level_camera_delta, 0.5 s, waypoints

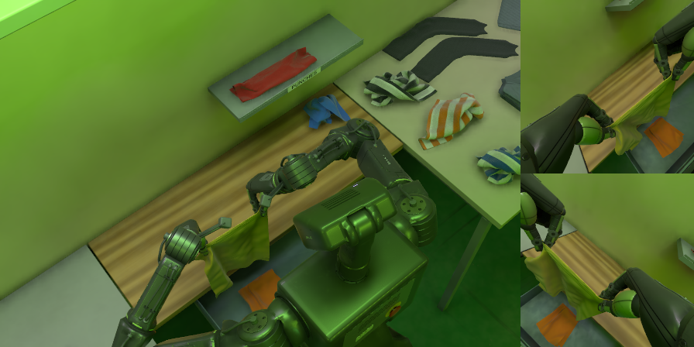R -68 1391 809, -4 98 -19, -77 8 63, 0, tips 16 39 126, 25 50 126, 9 52 128, -10 43 56, -22 42 51. L -212 1388 700, 22 98 -4, 41 -13 -90, 0, tips 15 -40 126, 24 -50 126, 7 -52 127, -10 -43 56, -22 -42 51. Base. Camera 2433, -4 83 55, 100 5 0

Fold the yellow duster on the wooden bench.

R496558507499500499500t500522493i497492497m497487493r500500500l500500500 L499558502499500499500t502478492i497508497m498512493r500500500l501501500 B500500500
